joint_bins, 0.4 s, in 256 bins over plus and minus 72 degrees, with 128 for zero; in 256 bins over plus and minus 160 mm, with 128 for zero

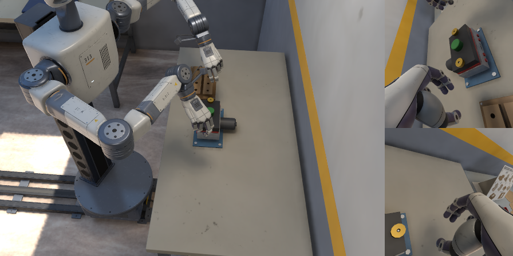R joints 86 12 -88 99 50 -103 104, 545 17 165, 0 0 -100, 93 -37 0, 39, tips 15 20 124, 24 74 125, 6 74 126, -10 40 66, -22 39 59. L joints 72 87 -78 128 75 -47 -7, 455 313 149, 19 17 -97, -67 74 0, 39, tips 15 -20 124, 23 -74 125, 6 -74 125, -10 -41 66, -21 -39 60. Torso joints 723. Base. Camera 877 -721 1144, -28 57 -77, 89 45 0

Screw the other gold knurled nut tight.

done
